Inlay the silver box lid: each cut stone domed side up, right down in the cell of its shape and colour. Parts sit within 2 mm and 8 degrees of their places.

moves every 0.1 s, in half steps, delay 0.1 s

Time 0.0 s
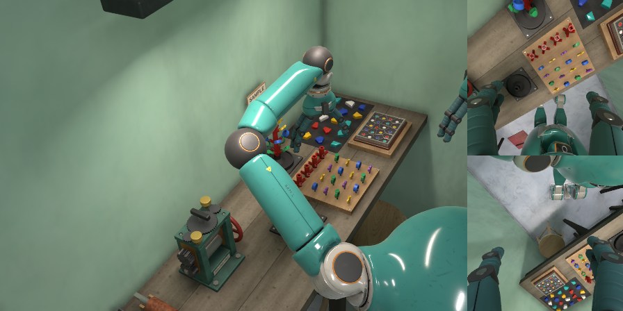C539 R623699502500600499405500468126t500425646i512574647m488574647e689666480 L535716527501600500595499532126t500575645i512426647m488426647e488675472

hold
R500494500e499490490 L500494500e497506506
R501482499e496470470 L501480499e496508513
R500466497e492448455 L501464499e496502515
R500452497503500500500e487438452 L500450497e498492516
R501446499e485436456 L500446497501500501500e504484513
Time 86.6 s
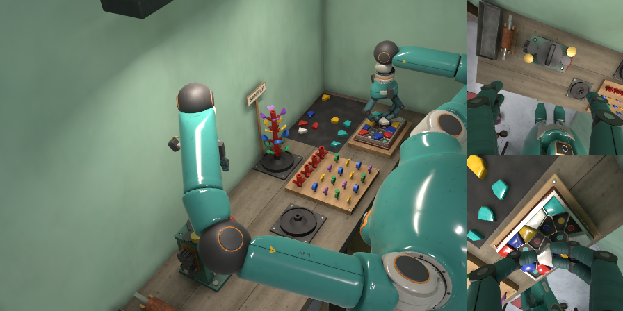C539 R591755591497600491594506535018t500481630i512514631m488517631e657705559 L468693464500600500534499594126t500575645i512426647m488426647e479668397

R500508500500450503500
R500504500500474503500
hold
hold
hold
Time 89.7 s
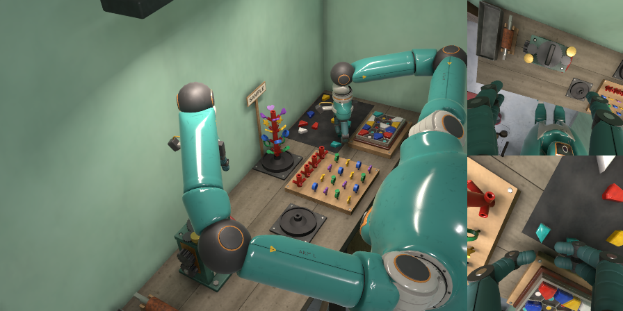C539 R557763583500600498496502600026t500478630i512521631m488521631e631696576 L468693464500600500534499594126t500575645i512426647m488426647e479667397

R486510497501490501500
hold
hold
hold
R500510500t500505500i500494500m500494500
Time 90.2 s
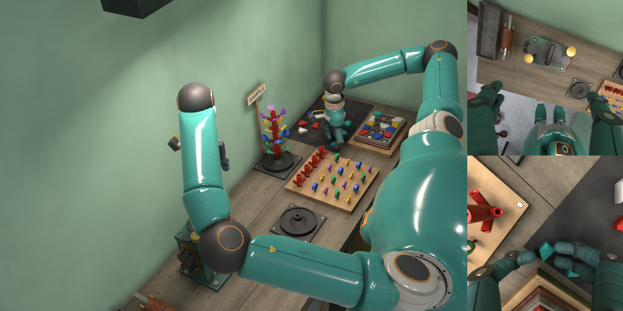C539 R552766582499600499485501599025t500478630i512521631m488521631e626693577 L468693464500600501534499594126t500575645i512426647m488426647e479667397

R500518500
Rm500494500
Rt500503499i500494499m500494499
Rt500503500i500494500m500494500
Rt500500499m500494500
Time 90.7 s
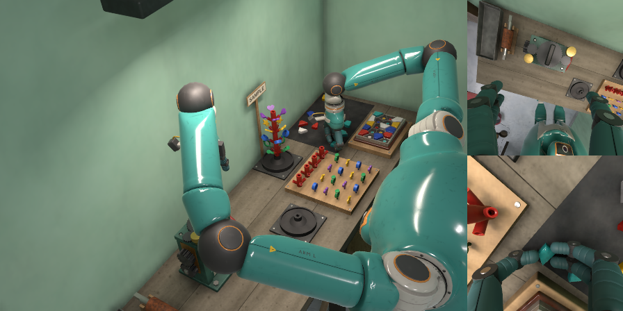C539 R552769582499600499485501599014t500483630i512515631m488514631e625693577 L468693464500600501534499594126t500575645i512426647m488426647e479667397

Ri500499499m500499499
Rt500503497i500498497m500498497
R501498501t500506497i500497497m500498497
R507486499
R517470495500504500500i500495498m500495498
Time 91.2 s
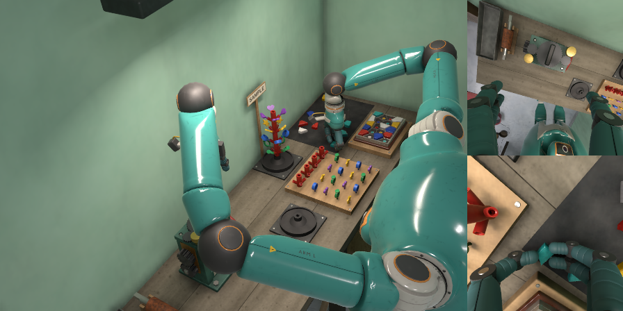C539 R552768582499600499485501599013t500483629i512514631m488513631e626693577 L468693464500600501534499594126t500575645i512426647m488426647e479667397

R533454491500518500500e543518486
R545444487500536500500
R553446485499564499500
R553454485499590499500
R551474487499604499500e547518477
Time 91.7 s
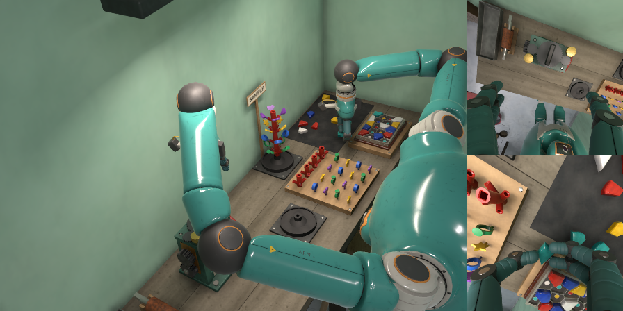C539 R562756580499600499513501599013t500483629i512513631m488512631e637699573 L468693464500600501534499594126t500575645i512426647m488426647e479668397

R551490487499608499500e547512474
R553498485499608499500e547514471
R551502484499608499500e550516468
R551502484500608500500e549510464
R553502485499608499500
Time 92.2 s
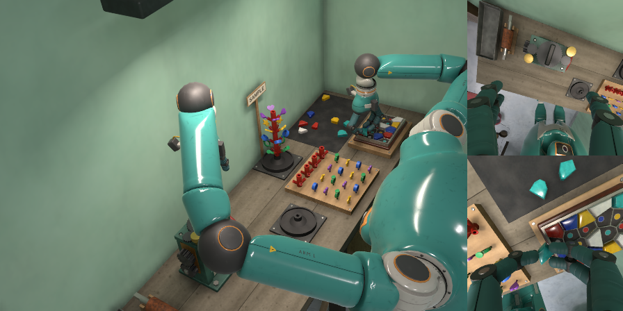C539 R576753576499600498590502544013t500483629i512513631m488512631e650704566 L468693464500600501534499594126t500575645i512426647m488426647e479667397

R553500485499608499500
R548498487499608499500
R537502489499608499500
R524506493499608499500
R511510497500608497500e510494490
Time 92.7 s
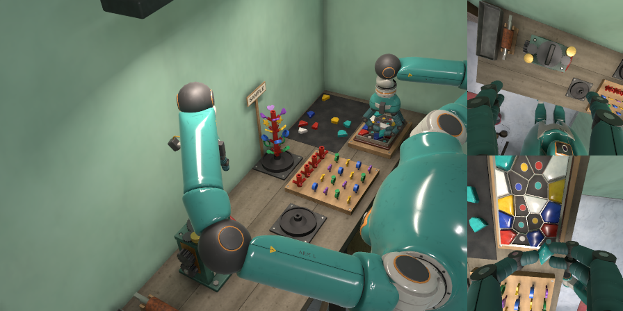C539 R589753572498600498585500448013t500483629i512513631m488512631e661707556 L468693464500600501534499594126t500575645i512426647m488426647e479668397

R503514500500600497500e507490496
R499512501500576500500
R500508500500552500500
R500504500500526500500
R500502500500508500500
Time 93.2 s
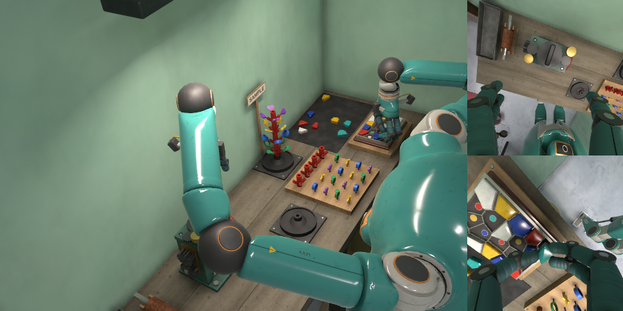C539 R590756572499600498523498403013t500483629i512513631m488512631e663706554 L468693464500600501534499594126t500575645i512426647m488426647e479668397

hold
hold
R500508500500498500500
R500514500
R499514501501498501500
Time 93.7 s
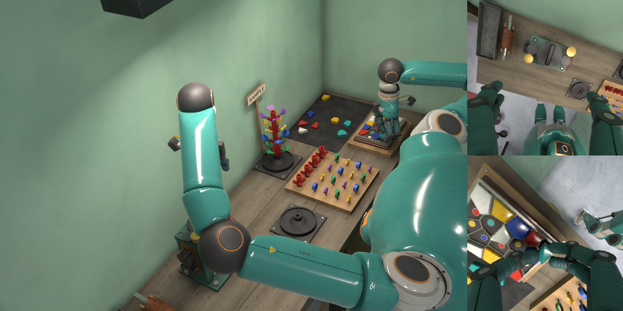C539 R590757572499600498520498402013t500483629i512513631m488512631e663706554 L468693464500600501534499594126t500575645i512426647m488426647e479668397

R500508503
R501504501
hold
hold
hold
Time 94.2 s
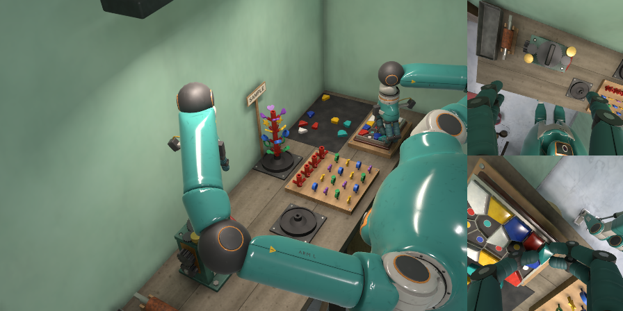C539 R590759572498600498520499402013t500483629i512513631m488512631e663707553 L468693464500600501534499594126t500575645i512426647m488426647e479668397

Rt500503499i500497499m500498499
R500502500t500501500i500499500m500499500
R500500500t500498500i500502500m500502500
Rt500497500i500503500m500503500
Rt500495500i500505500m500505500
Rt500498500m500505500
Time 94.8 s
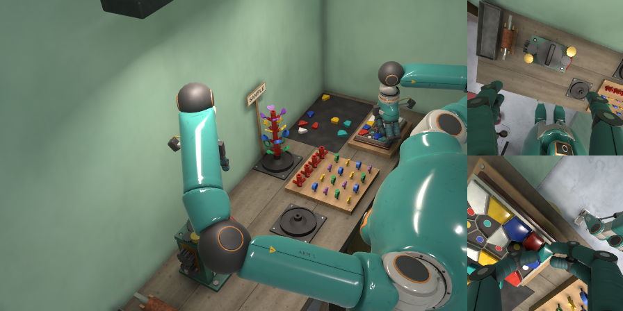C539 R590759572498600498520499402017t500481630i512515631m488514631e663707553 L468693464500600501534499594126t500575645i512426647m488426647e479668397

hold
hold
R483488511500504500500t500498500i500503499m500504499
R464476526500510500500t500493500i500508499m500508499
R438476549499518499500
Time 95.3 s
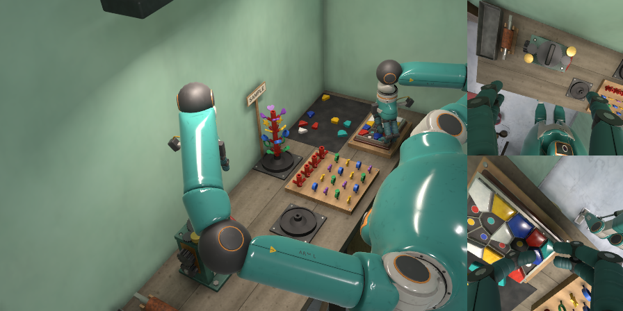C539 R588757574498600498518499402025t500478629i512520631m488520631e662707555 L468693464500600501534499594126t500575645i512426647m488426647e479668397

R416482565499524499500m500505500
R403490575500528500500
R401498576501530501500e403450558
R400514578501530501500e397448549
R400530578500528500500e386442541
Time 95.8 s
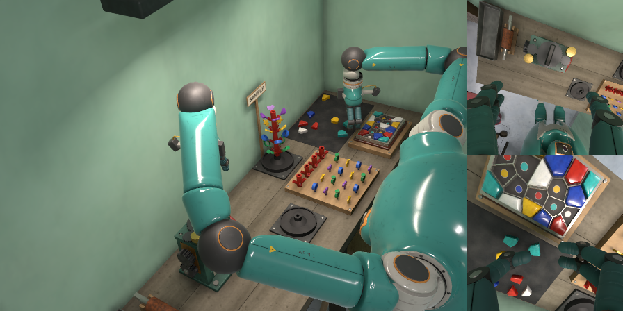C539 R564754592498600497494497400037t500472629i512526631m488526630e640698572 L468693464500600501534499594126t500575645i512426647m488426647e479668397

R400544575500528500500
R407552571503528500500
R430544557504522501500
R457530539501514501500
R480518520501506501500
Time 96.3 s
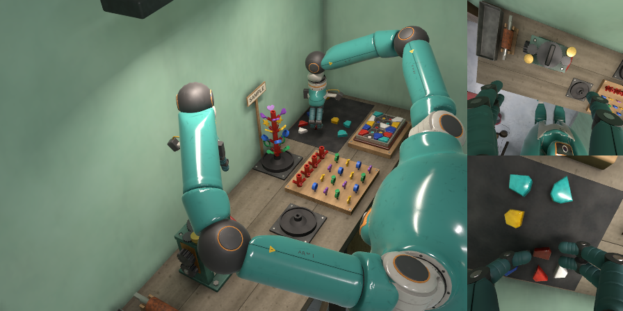C539 R541765610499600498470498405037t500472629i512526631m488526630e605680578 L468693464500600500534499594126t500575645i512426647m488426647e479668397

hold
hold
hold
R499510499t500506500i500496500m500496500
R499518499t500507500i500495500m500495500
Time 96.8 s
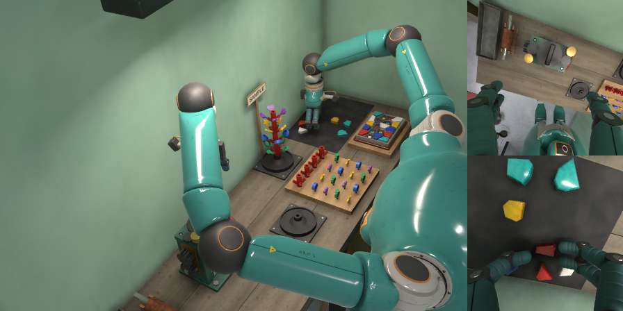C539 R540766611498600499469498405037t500472629i512526631m488526630e600678577 L468693464500600501534499594126t500575645i512426647m488426647e479668397

Ri500495500
R501502501i500495500m500495500
Ri500495500m500495500
Rt500502500i500495500m500495500
Rt500497500i500500499m500495500
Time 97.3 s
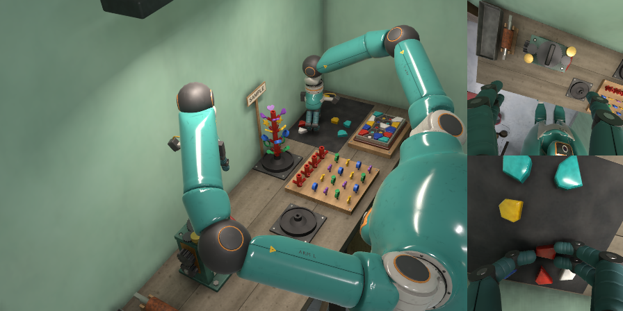C539 R540768611499600499469498405024t500478630i512520631m488519630e598678577 L468693464500600501534499594126t500575645i512426647m488426647e479668397

Rt500500499i500499499m500499500
R503498500t500503498i500498499m500499499
R514486495t500505498i500497499
R531470486t500502499i500498500m500500499
R558456474t500502499i500498499m500499499
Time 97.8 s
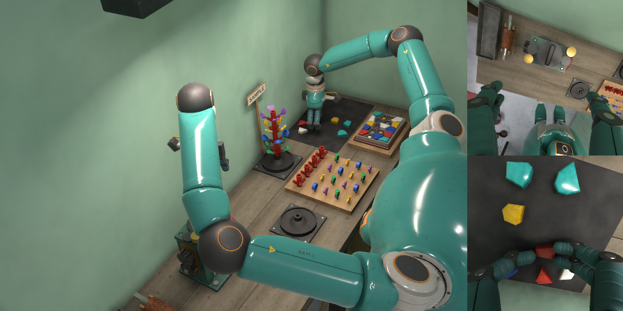C539 R542766610499600499469498405024t500478629i512519631m488518631e601679578 L468693464500600501534499594126t500575645i512426647m488426647e479668397

R580446464499498501500t500503499i500497499m500498499e629570498
R591446462
R597452462t500504498i500497498
R594472462500498497500i500496498m500497498
R597492462m500496498
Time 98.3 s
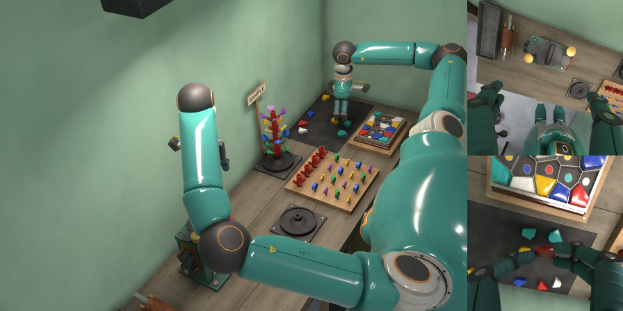C539 R564753601497600499471498404023t500478629i512519630m488518630e632695575 L468693464500600501534499594126t500575645i512426647m488426647e479668397

R594504462t500506498i500495498m500495498
R588510464
R568512470
R543514481
R520510492
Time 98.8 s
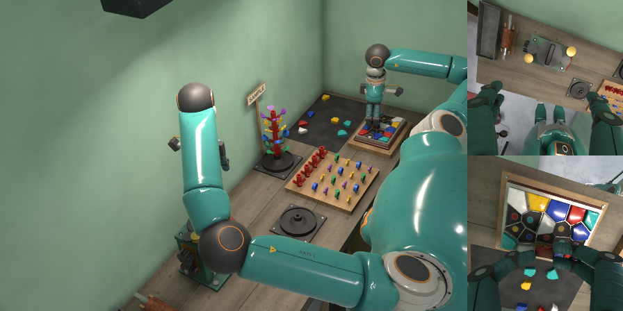C539 R585755592498600499472498404023t500478630i512519630m488518630e653706563 L468693464500600501534499594126t500575645i512426647m488426647e479668397

R506504497
hold
R500500500
hold
R500508500499502499500
R500516500
R500518500499502501500
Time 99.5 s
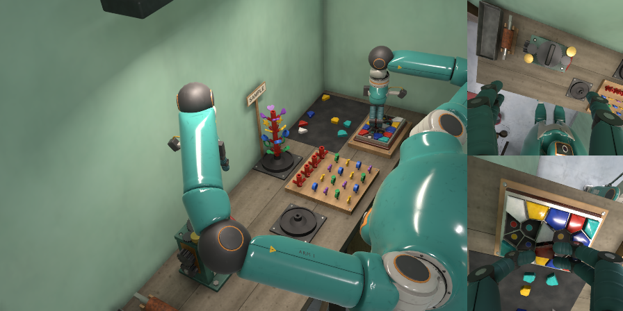C539 R587757591499600498471498404023t500478630i512519630m488518630e655707561 L468693464500600501534499594126t500575645i512426647m488426647e479667397

R500512500
R500506500
hold
hold
Rt500503498i500498499m500498499
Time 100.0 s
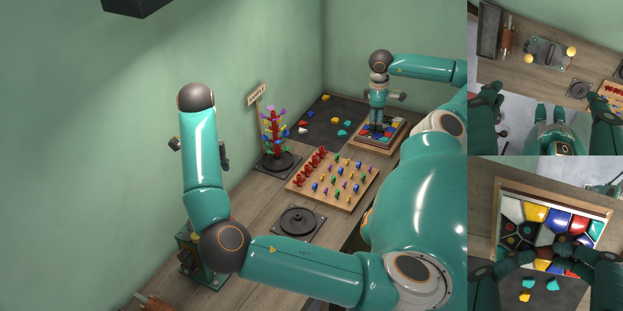C539 R587760591498600498470497405023t500478630i512519630m488518630e656708561 L468693464500600501534499594126t500575645i512426647m488426647e479667397

R500504500t500501500i500499500m500499500
Rt500498500i500502500m500502500
R499500499t500497500i500503500m500503500
Rt500495500i500505500m500506500
R500498500t500497500
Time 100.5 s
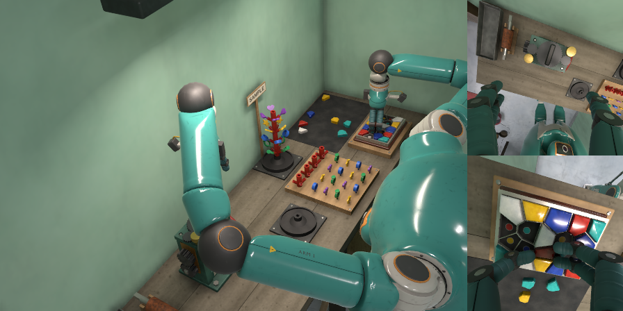C539 R587760591498600497470497405026t500477630i512520630m488519630e656708561 L468693464500600501534499594126t500575645i512426647m488426647e479668397

Rt500499499
hold
R499500501t500507499i500496500m500496500
R496492501t500514500i500488500m500488500e496488504
R489482505m500488500
R463478519501502504500t500500499i500500499m500500499
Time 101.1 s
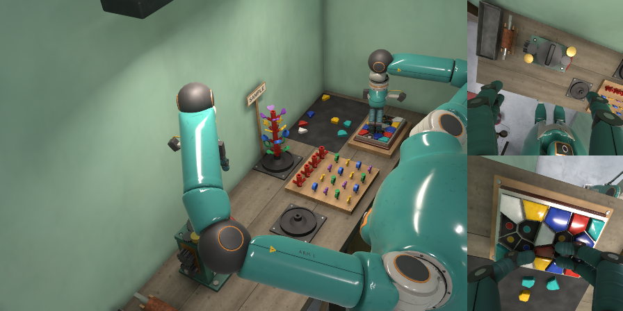C539 R586759591498600497470497405022t500480629i512519630m488520631e655707561 L468693464500600501534499594126t500575645i512426647m488426647e479668397

R432478533503502509500t500500499i500499499m500499499
R407486543505500511500t500499500i500497500m500497500
R396494548505500511500t500502501i500496501m500496501
R393498551505502514500t500504501i500496501m500496501
R393500551505502514500t500502499i500499499m500499499
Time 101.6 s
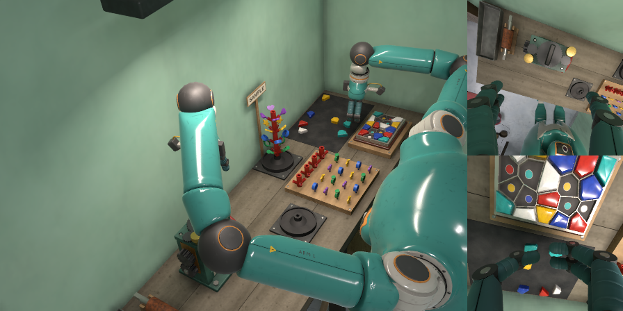C539 R568755600491600500470497405011t500485629i512513630m488513631e642702571 L468693464500600501534499594126t500575645i512426647m488426647e479668397

R393506551505502514500t500502500i500499500m500499500
R395514549505502514500t500501499i500498499m500498499
R402528545504500513500t500501500i500500501m500499500
R409538541505500511500i500499500m500499500
R427538537504502510500i500500501e386412491
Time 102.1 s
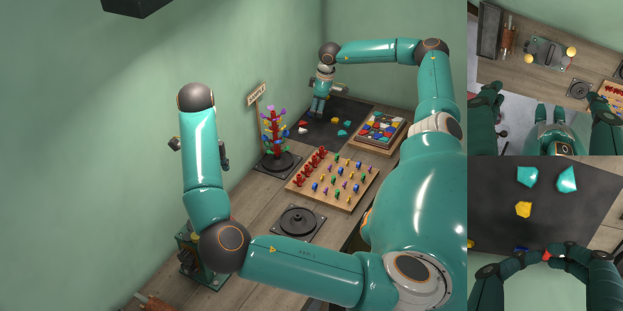C539 R539758613480598504468497405006t500488629i512511630m488511630e617689579 L468693464500600500534500594126t500575645i512426647m488426647e479667397

R447530529504502507500
R469526517503500506500
R487512507m500501500
hold
hold
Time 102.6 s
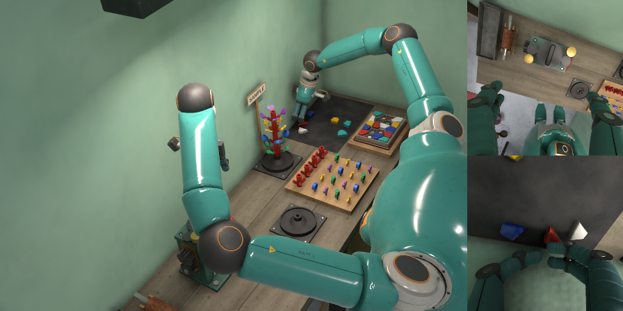C539 R526764620474596507467498406006t500488629i512511631m488510630e597676577 L468693464500600500534499594126t500575645i512426647m488426647e479668397

hold
R500500500
R500502500
R500510500
R501516499
R506512497
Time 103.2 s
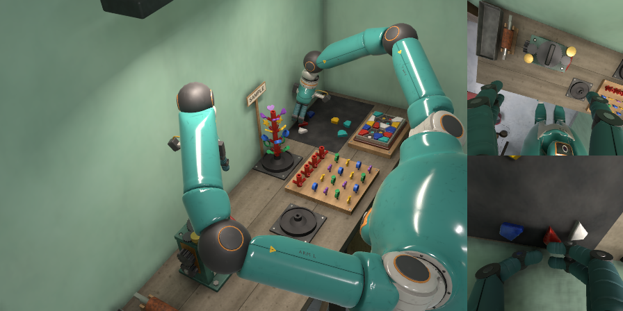C539 R526765620474596507467498406006t500488629i512511631m488511630e596677577 L468693464500600501534499594126t500575645i512426647m488426647e479668397

R511504495
R521502493i500501500
R526502489
R527502488
R524498490i500502501
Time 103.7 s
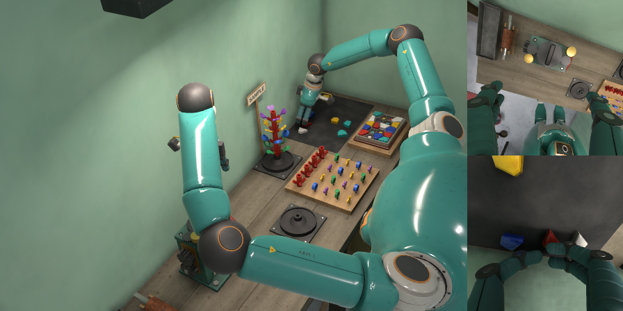C539 R530766618474596507467498406006t500488629i512510630m488511630e602678578 L468693464500600501534499594126t500575645i512426647m488426647e479668397

R513490496
R504484499
R499488499i500500501
Ri500499500
hold
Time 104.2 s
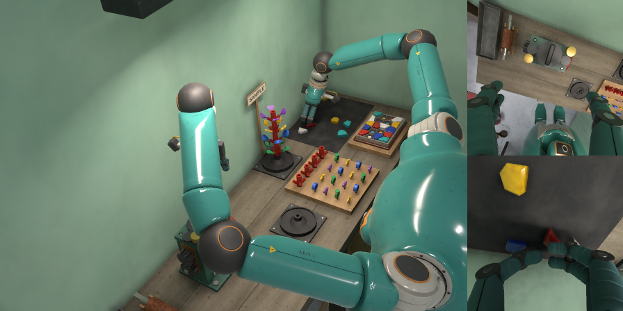C539 R533764617474596507467498406007t500488629i512512631m488511630e611684579 L468693464500600501534499594126t500575645i512426647m488426647e479668397

hold
R503494497502488493500t500495500i500505499m500505500
R506490494502470484500t500489501i500511500m500511500
R507496493499446473500
R511506492498432466500
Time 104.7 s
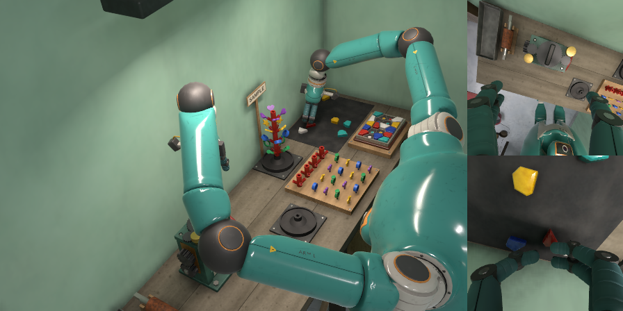C539 R535763616481598504482500402019t500481630i512517631m488518630e608682578 L468693464500600501534499594126t500575645i512426647m488426647e479668397

R509514492498440472500t500497500i500503500
R507520493497458480500
R504514496499478490500
R501504499
hold
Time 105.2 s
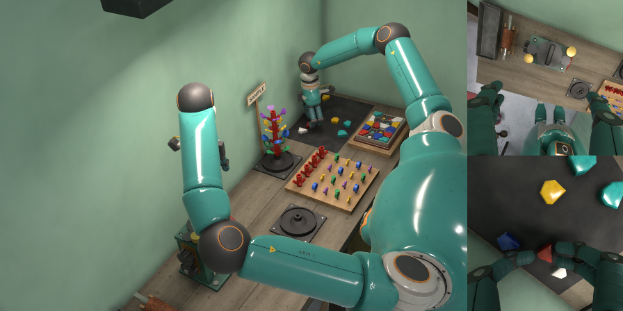C539 R537766614499600499522499402028t500477630i512522631m488522630e591675575 L468693464500600500534499594126t500575645i512426647m488426647e479668397

hold
R500510500t500506500i500496500m500496500
R500518500t500507500i500495500m500495500
Ri500495500m500495500
Rt500503500i500495500m500495500
R500498500t500502500i500495500m500495500
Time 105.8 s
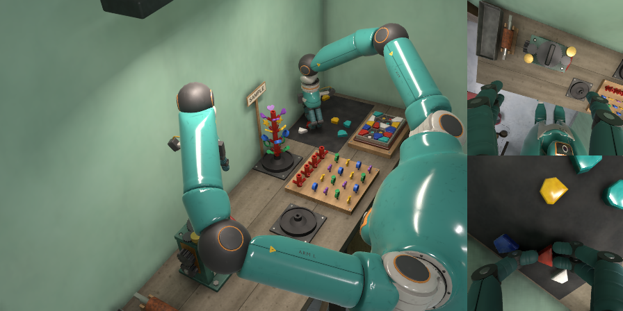C539 R537768614499600499522499402018t500483630i512518631m488518630e590675575 L468693464500600501534499594126t500575645i512426647m488426647e479668397

Rt500497500i500495500m500495500
Rt500500498i500499499m500499499
Rt500503497i500499498m500499498
Rt500506496i500499498m500499498
hold
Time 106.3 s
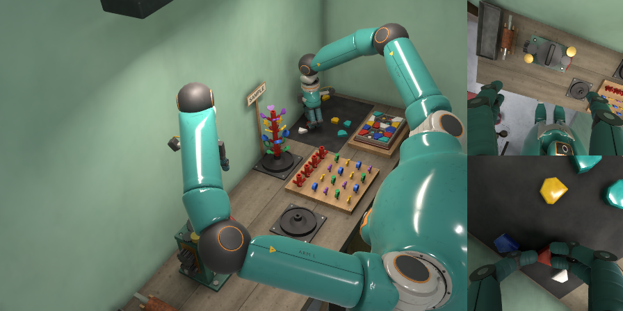C539 R537768614499600499521499402016t500482629i512515631m488515630e590675575 L468693464500600501534499594126t500575645i512426647m488426647e479668397

R503498500500498500500t500505498i500496499m500496499
R516486496500484500500
R533470493500466500500
R553460488497444500500t500505498i500495498
R565458484497430500500e630586519
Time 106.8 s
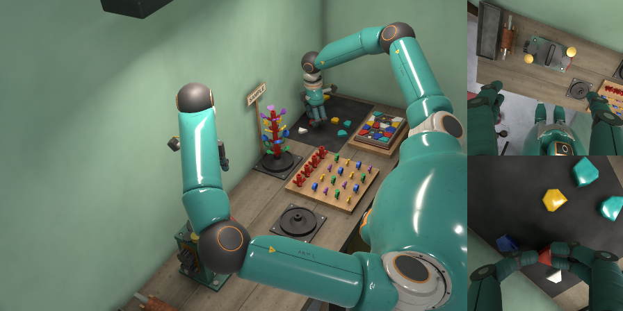C539 R540765614498600499534499406016t500482629i512515631m488515631e597675576 L468693464500600501534499594126t500575645i512426647m488426647e479668397

R572458483500418500500e627606507
R591454484501406499500
R599460482501396499500
R606478480501394499500
R605492479500392500500
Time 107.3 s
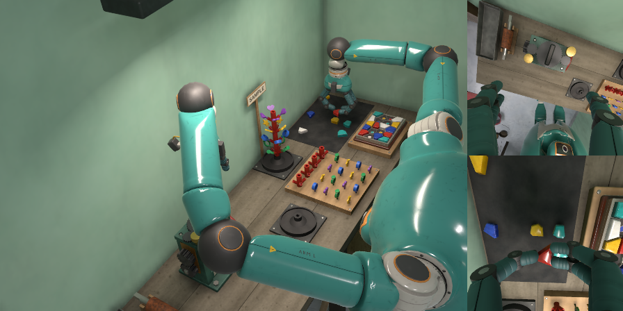C539 R561754609498600499591501460016t500482630i512515631m488515631e629700577 L468693464500600501534499594126t500575645i512426647m488426647e479667397

R605500479499392499500e581530454 Le500500500
R602502479500392497500e581504449
R599508479501394499500e576502446
R589512480500404500500e566490447
R565514487499428499500e547486460
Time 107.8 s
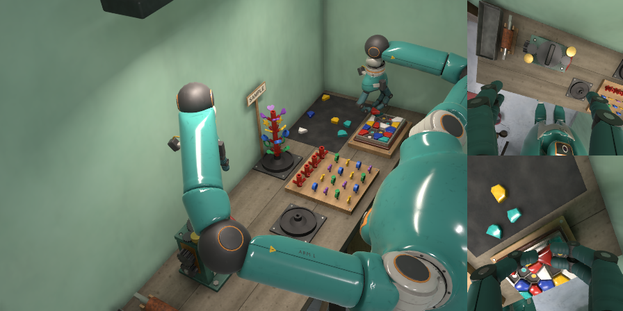C539 R589754603498600499584502555016t500482630i512515631m488515631e652708564 L468693464500600501534499594126t500575645i512426647m488426647e479668397

R538510493499456499500e529488475
R516504496e510498490
R504504499e501502499
R499500501500500500500
hold
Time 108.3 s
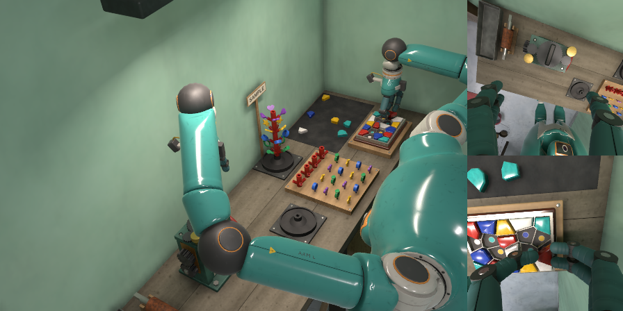C539 R599757601498600498559503581016t500482630i512515631m488515631e659706558 L468694464501600500534500594126t500575645i512426647m488426647e479668397

R500506500500498500500
R499510499
R499516499503498500500
R500516500503498500500
R501514499
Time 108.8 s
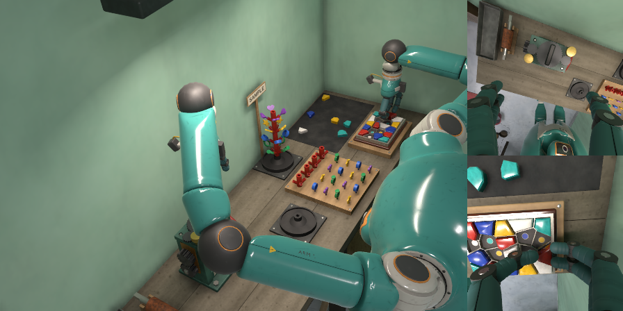C539 R598758601498600499557502582016t500482630i512515631m488515631e659707557 L468693464500600501534499594126t500575645i512426647m488426647e479668397

hold
hold
hold
Rt500504498i500497499m500497499
Rt500501500i500499500m500499500
Rt500499500i500501500m500501500
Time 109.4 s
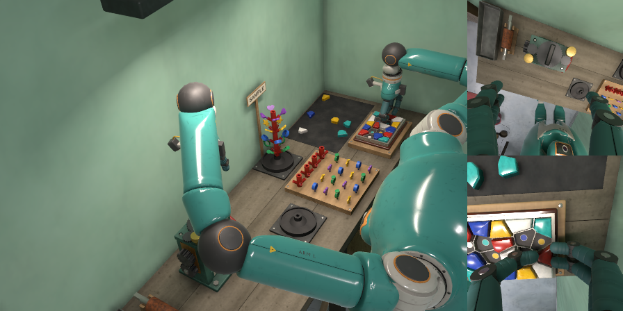C539 R599760601498600500557502582016t500482630i512515631m488515631e660707557 L468693464500600501534499594126t500575645i512426647m488426647e479668397

Rt500497500i500503500m500503500
Rt500496500i500504500m500504500
Rt500498500i500504500m500504500
R499498501t500507500i500495500m500495500
R496492501i500495500m500495500
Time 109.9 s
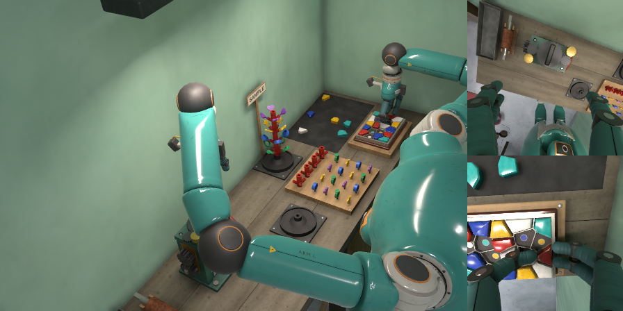C539 R599760601498600500557502582022t500479630i512518631m488518631e660707557 L468693464500600501534499594126t500575645i512426647m488426647e479668397

R487486501501498501500i500494500m500495500
R460480502503492506500t500500499i500499499m500499499
R429476502506488509500t500501498i500498499m500498499
R404482501508484511500t500501500i500498500m500497500
R391494503508482514500t500500499i500499500m500499500
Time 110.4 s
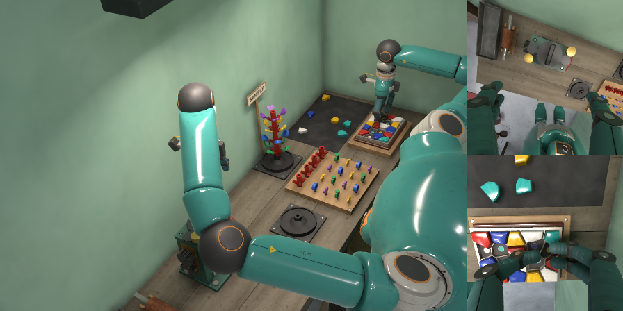C539 R590756602494600502553502585011t500485629i512513630m488513630e656706561 L468693464500600501534499594126t500575645i512426647m488426647e479668397

R388498503510482513500t500502499i500497499m500498499
R390500504510482513500t500501500i500499500m500499500
R390500504511480514500t500502499i500498499m500498499
R388500503511480514500t500501501i500500501m500500501
R388506503513482513500t500501500i500499500m500499500
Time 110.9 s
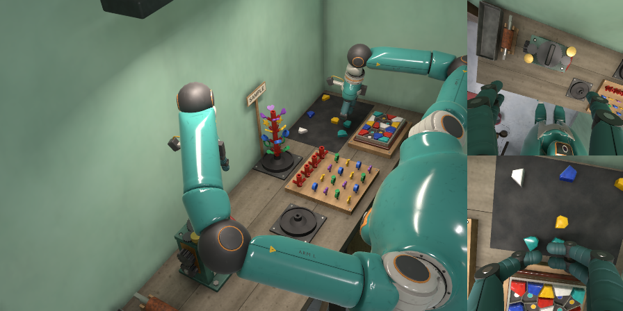C539 R560755603482598509537499593006t500487628i512510630m488511630e641704571 L468693464500600500534499594126t500575645i512426647m488426647e479668397

R388514503513482513500t500500501i500501501m500500501e427460529
R390530504514482512500e425446523
R397542503514484512500i500501500e416438517
R421540502510488510500e425442509
R450528504507492507500
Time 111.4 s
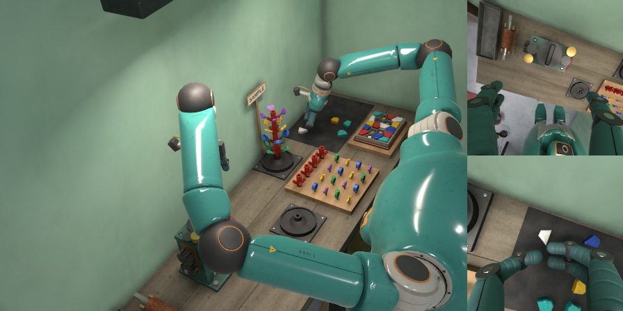C539 R530760603470594516523491597006t500488629i512511631m488511631e620691579 L468693464500600500534499594126t500575645i512426647m488426647e479668397

R477516503
hold
hold
R500500500
hold
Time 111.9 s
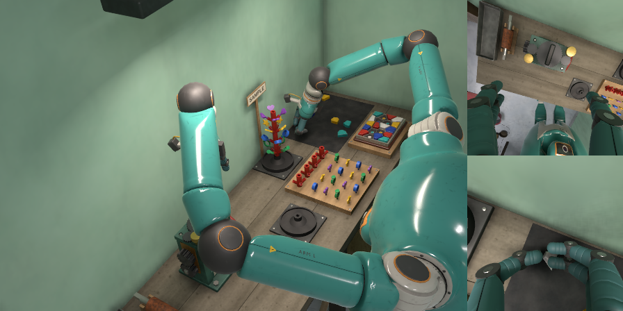C539 R524764604467593518520488597006t500488629i512511631m488511631e612684579 L468693464500600501534499594126t500575645i512426647m488426647e479667397

R500510500
R501518499
R508512500
R517504503
R528504506m500501501
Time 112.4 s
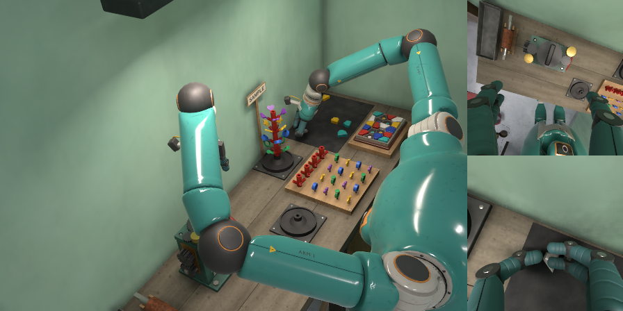C539 R524766604467592518520488597006t500488629i512511631m488510630e611684579 L468693464500600501534499594126t500575645i512426647m488426647e479667397

R538504508
R541504508
R540502506
R527494505m500502502
R511486503m500503502
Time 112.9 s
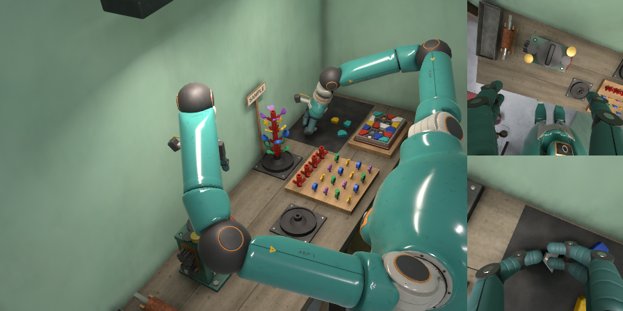C539 R533766605466592518520488597006t500488629i512511631m488510630e623694578 L468693464500600501534499594126t500575645i512426647m488426647e479668397

R501488501m500501501
hold
R500498500m500499499
hold
R500498500500502500500t500496500i500504500m500504499
